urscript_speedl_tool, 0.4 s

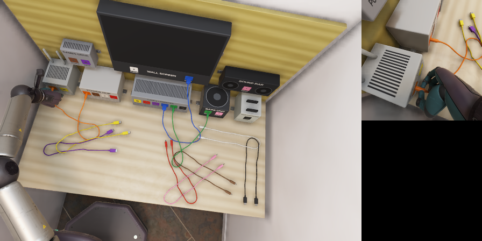R -508 1105 496, -43 72 55, 81 58 -11, 0, tips 18 36 106, 18 56 108, 7 45 63, -10 43 56, -22 42 51. Base. Camera 1158, 10 94 32, 99 -11 0

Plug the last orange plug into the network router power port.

speedl(in_tool([0.011, 0.001, 0.004, -0.01, 0.02, 0.03]), a=5)
rq_move(255)
set_thumb([0.000, 0.000, 0.000])
set_index([0.000, 0.000, 0.000])
set_middle([0.000, 0.000, 0.000])
set_ring([0.000, 0.000, 0.000])
set_little([0.000, 0.000, 0.000])
set_base([-0.001, 0.000, 0.002])
